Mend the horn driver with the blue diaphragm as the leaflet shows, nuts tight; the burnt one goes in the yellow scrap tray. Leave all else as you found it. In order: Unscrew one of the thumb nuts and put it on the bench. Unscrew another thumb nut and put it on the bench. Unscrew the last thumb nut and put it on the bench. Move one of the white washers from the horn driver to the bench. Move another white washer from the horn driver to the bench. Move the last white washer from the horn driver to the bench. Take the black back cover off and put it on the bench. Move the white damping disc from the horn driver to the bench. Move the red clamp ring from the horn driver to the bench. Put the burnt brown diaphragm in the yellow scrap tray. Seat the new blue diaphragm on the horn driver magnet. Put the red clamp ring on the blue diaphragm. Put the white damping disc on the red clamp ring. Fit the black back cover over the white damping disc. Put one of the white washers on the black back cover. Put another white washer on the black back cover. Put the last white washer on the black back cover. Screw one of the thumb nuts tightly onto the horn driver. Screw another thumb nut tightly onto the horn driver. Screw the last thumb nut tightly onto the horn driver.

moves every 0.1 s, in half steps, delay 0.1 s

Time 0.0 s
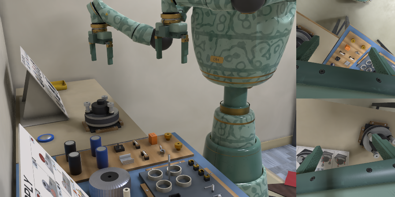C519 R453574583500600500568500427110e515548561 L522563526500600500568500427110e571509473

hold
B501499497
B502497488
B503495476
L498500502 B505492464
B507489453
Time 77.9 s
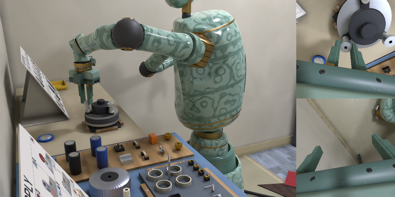C519 R561650722501600500501500400110e500609687 L442604537500600500589500454023e488533484

L498458498500506500500
L475454483500542500500
L448468466500580500500
L432496457500598500500
L428524455500602500500
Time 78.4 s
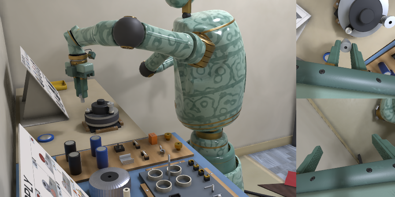C519 R561650722501600500501500400110e500609687 L434596533500600500565500424023e487536484

L442556463498602500500
L457576472498602502500
L473584481500602502500
L485580489500602502500
L494568496500602502500
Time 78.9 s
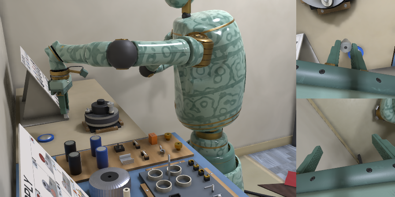C519 R561650722501600500501500400110e500609687 L422613525501600500477500403023e483553486

L498556500500598502500
L500540500500572502500
L502528500500542500500
L502514500500518500500
hold
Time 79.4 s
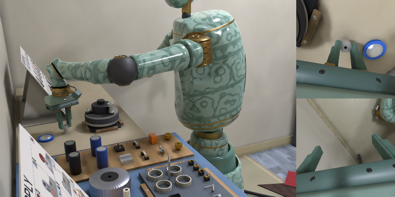C519 R561650722501600500501500400110e500609687 L422624524500600499424500435023e483561486

hold
hold
L500504500500498500517
hold
hold
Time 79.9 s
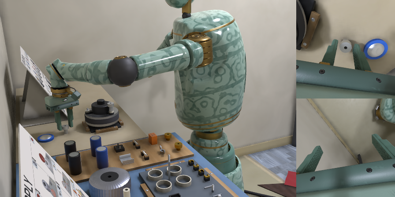C519 R561650722501600500501500400110e500609687 L422625524500600499423499436040e483562486

hold
L502486500
L502466500
L504448500500524500500
L508436502500564500500e504472494
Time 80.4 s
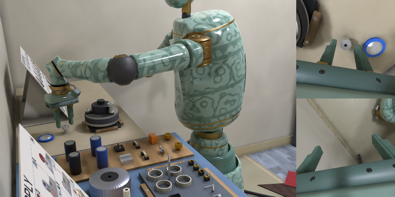C519 R561650722501600500501500400110e500609687 L422619524500600499419499441040e483559486

L520434505500592500500
L534438506500602500500
L546446510500604498500
L557456511500606498500
L565468513500606498500
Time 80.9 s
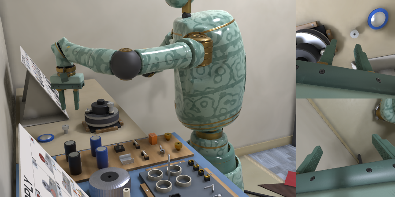C519 R561650722501600500501500400110e500609687 L431604526499600500404499527040e487555481

L571478515500604498500
L573484515500604498500
L573490515500604498500
L573494515500604498500
L569498515500604498500
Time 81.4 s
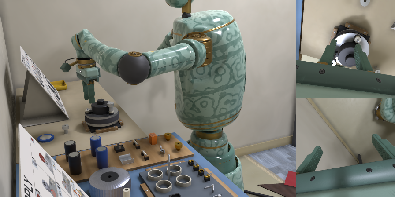C519 R561650722501600500501500400110e500609687 L450599530499600499467500594040e493557474

L563498513500604498500
L557500511500604498500
L548500510500604498500
L538500508500604498500
L526500507500580498500
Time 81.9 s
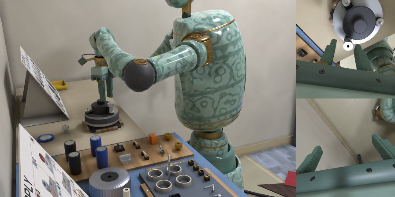C519 R561650722501600500501500400110e500609687 L463599533499600499558501581040e496562472

L514500503500540498500
hold
hold
hold
L500510500500500500500
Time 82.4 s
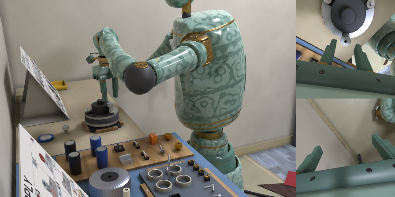C519 R561650722501600500501500400110e500609687 L465599534500600499571501570040e496563472

L502522500500502500500
L502532500
L500532500
L500520500
hold
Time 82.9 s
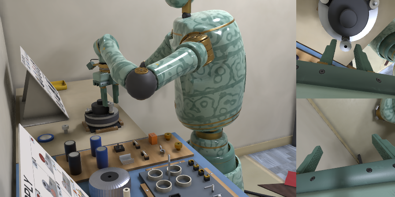C519 R561650722501600500501500400110e500609687 L465606534500600499572501569040e497568472

hold
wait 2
L502500498502500500460
hold
hold
L500500500
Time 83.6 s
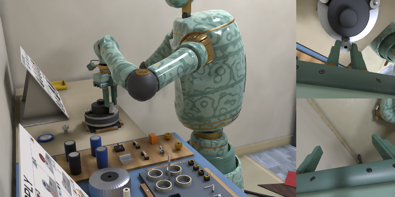C519 R561650722501600500501500400110e500609687 L465606534500600500572500569023e498568472

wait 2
L500500500500476500500
L500500500498432500500
L500500500498400500500
L500500500498390500500
L500500498498390500500
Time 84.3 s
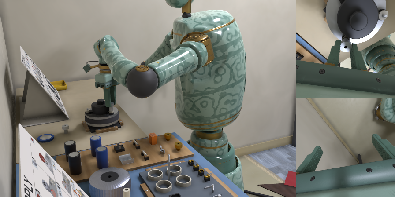C519 R561650722501600500501500400110e500609687 L465606534500600500528500596023e498564471

L500500498498390500500
L500500498498388500500
L500500498498388500500
L500500496498388500500
L500500496498390500500
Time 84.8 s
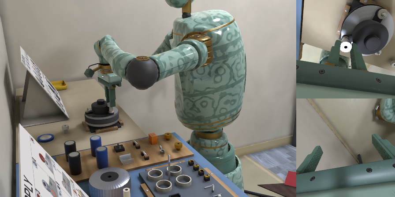C519 R561650722501600500501500400110e500609687 L465606534500600500433500574023e498557470

L500500496498390500500
L500500496498388500500
L500500496498388498500
L502500496498388498500
L502500496498388498500
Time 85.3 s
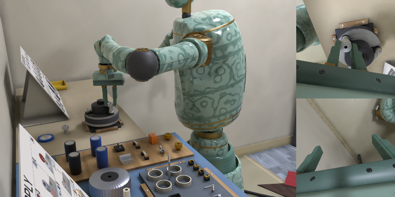C519 R561650722501600500501500400110e500609687 L465606534499600500402499482023e498551470

L502500496498390498500
L504500496498390498500
L504500496498388498500
L504500496498390498500
L504500496498390498500
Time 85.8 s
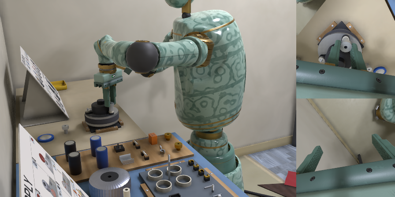C519 R561650722501600500501500400110e500609687 L464606534499600500464500407023e499546470

L504500498500388498500
L504500498500388498500
L504500498500390498500
L504500498500390500500e502486502
L504500500500414500500
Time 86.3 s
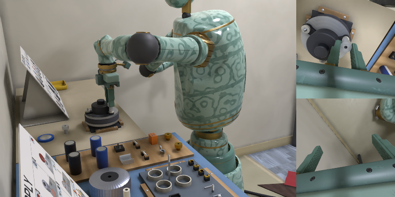C519 R561650722501600500501500400110e500609687 L464606534499600500560500420023e499540471

L504500500500456498500
hold
hold
L504500500500502500510
hold
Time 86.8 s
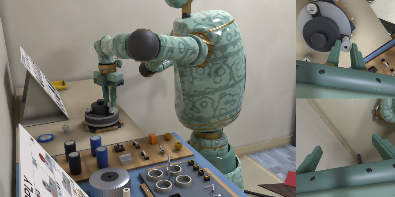C519 R561650722501600500501500400110e500609687 L464606534499600500581501441023e499540471

hold
hold
L500500500500508498500
L500500500500548498500
L500498500500590500500
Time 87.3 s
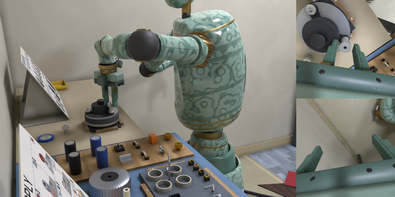C519 R561650722501600500501500400110e500609687 L465606534500600500577500436033e499541471

L500498500500610500500
L500500500500614500500
L500500500500616500500
L500500500500616500500
L502500500500616500500
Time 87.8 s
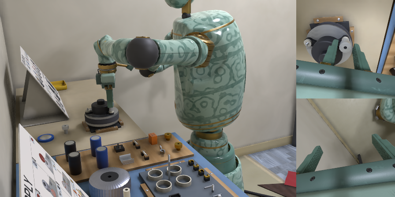C519 R561650722501600500501500400110e500609687 L465606534500600500487500401033e499546470

L502500500500616500500
L500498500500614500500
L500498500500616500500
L500500500500616500500
L502500500500616500500
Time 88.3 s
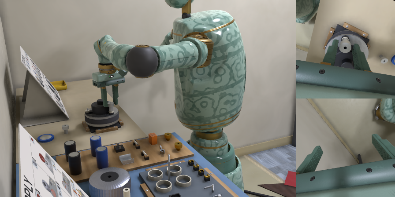C519 R561650722501600500501500400110e500609687 L465606534500600499407499463033e498552470

L502500500500614500500
L502500500500614500500
L500500500500616500500
L500500500500616500500
L502500500500616500500
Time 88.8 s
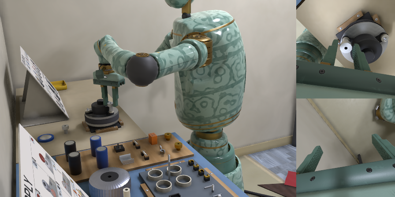C519 R561650722501600500501500400110e500609687 L465606534500600500422500562033e498558470

L502498500500616500500
L502498500500614500500
L500500500500616500500
L500500500500616500500
L502500500500616500500
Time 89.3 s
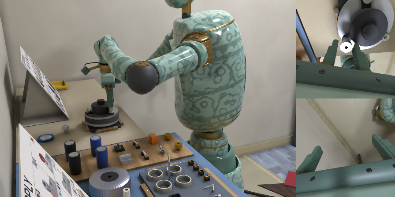C519 R561650722501600500501500400110e500609687 L465606534500600500516501599033e498565471

L502500500500614500500
L500500500500614500500
L500500500500616500500
L502500500500608500500
L502500500500568500500
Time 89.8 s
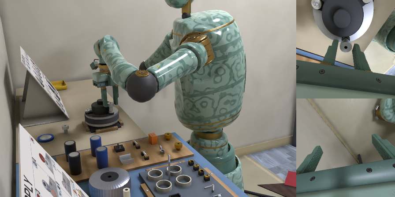C519 R561650722501600500501500400110e500609687 L465606533499600500590501544033e497570472

L500498500500526500500
L500498500
hold
L502500500500498500467
hold
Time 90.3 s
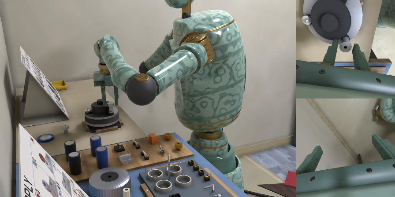C519 R561650722501600500501500400110e500609687 L465606534499600500599501515033e497572473

hold
hold
L502500500500492498500
L502500500500454498500e500494500
L502500500500410500500
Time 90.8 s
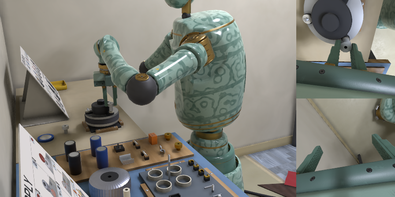C519 R561650722501600500501500400110e500609687 L465606534499600500596501528023e497572472

L502500500500388500500
L500500500500384500500
L500500500500386500500
L500500500500384500500
L500500498500384500500
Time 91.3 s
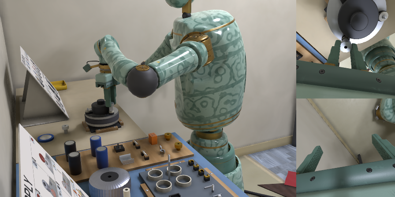C519 R561650722501600500501500400110e500609687 L465606534499600500535500594023e498566471

L500500498500384500500
L500500498500384498500
L500500498500384498500
L500500498498384500500
L500500496498386500500
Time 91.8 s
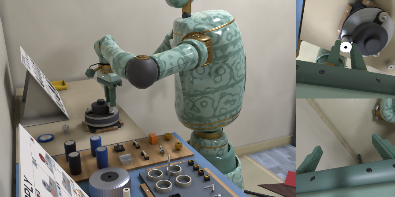C519 R561650722501600500501500400110e500609687 L465606534500600500427500569023e498557470

L500500496498386500500
L500500496498384500500
L500500496498384500500
L500500496498384500500
L500500496498384500500
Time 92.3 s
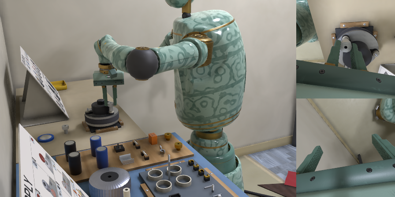C519 R561650722501600500501500400110e500609687 L465606534499600500404499471023e498551470

L502500496498384498500
L502500496498384498500
L502500496498386500500
L502500496500386500500
L502500496500384500500
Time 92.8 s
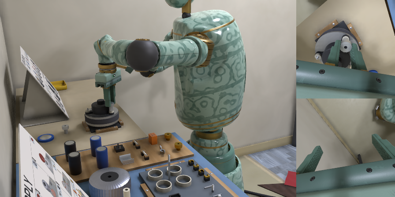C519 R561650722501600500501500400110e500609687 L464606534499600500478500402023e499545470

L502500498498384500500
L502500498498386500500
L502500498500384500500
L502500498500392500500
L502500498498432500500
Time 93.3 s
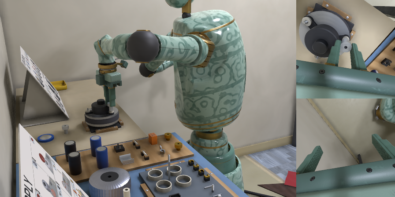C519 R561650722501600500501500400110e500609687 L465606534499600500573501432023e499539471

L502500498500474500500
hold
hold
L502500500500500498510
hold
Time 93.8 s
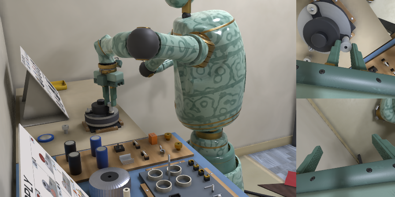C519 R561650722501600500501500400110e500609687 L465606534500600500581500441025e499539471

hold
hold
L500498500500508500500
L500498500500548500500
L502500500500590500500
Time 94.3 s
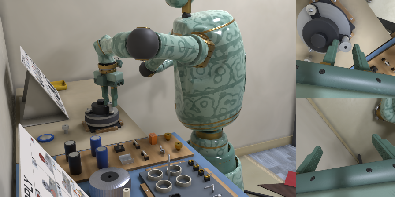C519 R561650722501600500501500400110e500609687 L465606534500600500572500431033e499539471

L502500500500612500500
L500500500500616500500
L500498500500616500500
L500500500502614500500
L502500500502614500500
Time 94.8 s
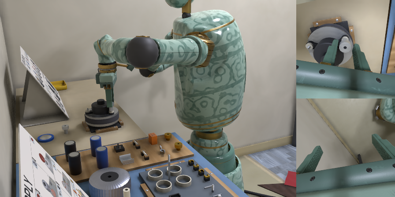C519 R561650722501600500501500400110e500609687 L465606534500600500476500403033e499546470

L502500500500616500500
L502500500500616500500
L500500500500616500500
L500500500500616500500
L500498500500614500500
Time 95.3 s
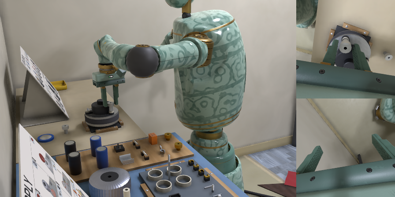C519 R561650722501600500501500400110e500609687 L465606534500600500404500473033e498552470

L502498500500614500500
L502500500500616500500
L500500500500616500500
L500500500500614500500
L500500500500614500500
